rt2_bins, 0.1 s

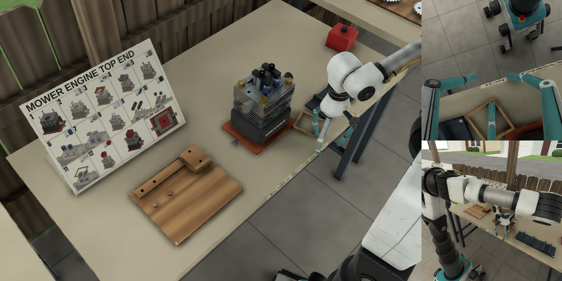R 299 -361 14, -6 3 -100, 81 59 -3, 74, tips 0 -43 200, 37 21 200, -38 22 199. Base. Camera 66 477 1024, 40 -47 -79, -76 -65 0

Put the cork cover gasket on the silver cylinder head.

0 130 127 129 128 128 128 148 128 128 128 128 128 128 128 128 128 128 128 128
